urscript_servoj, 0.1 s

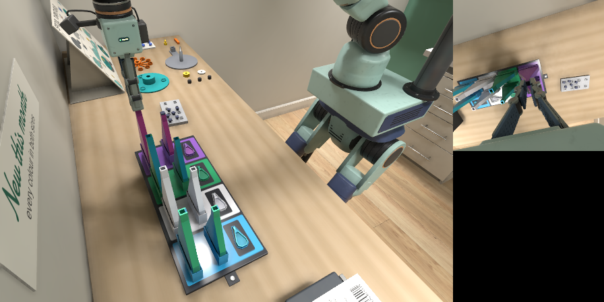R joints 23 46 26 64 -19 74 1, 640 -96 210, 0 0 -100, 0 -100 0, 10. Torso joints 351. Base. Camera 699 458 543, -35 -64 -68, -89 45 3
servoj([0.3953, 0.8015, 0.4507, 1.1133, -0.3263, 1.2930, 0.0239])
rq_move(236)
set_torso([0.351])
set_base([0.000, 0.000, 0.0000])

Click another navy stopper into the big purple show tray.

servoj([0.3957, 0.8050, 0.4485, 1.1239, -0.3272, 1.2790, 0.0256])
rq_move(244)
